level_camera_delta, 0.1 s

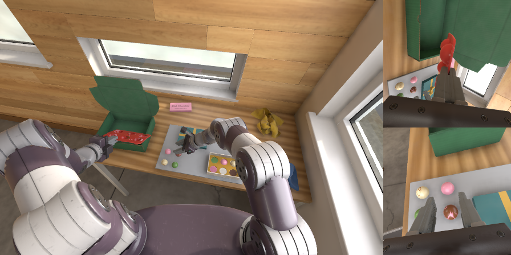R -77 822 486, -71 69 14, 19 0 98, 43. L -344 646 426, 16 57 81, 11 -82 56, 2. Base. Camera 898, 0 80 61, 100 0 0

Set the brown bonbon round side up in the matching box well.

R499507500500500500500 L500500500500500500498 B500500500
